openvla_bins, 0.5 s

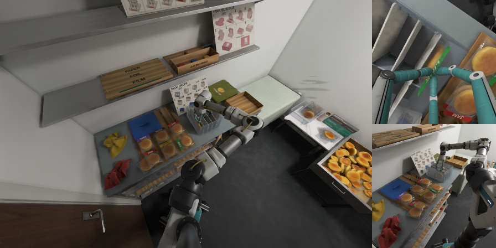R 111 -24 1115, -7 58 81, -87 36 -33, 5, tips 0 -10 199, 7 5 199, -8 3 199. Base. Head -68 56. Camera 1054, 0 -55 -84

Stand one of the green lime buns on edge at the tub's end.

130 129 127 128 133 134 5 128 128 128 128 128 128 128 128 128 128 128 128 128 128
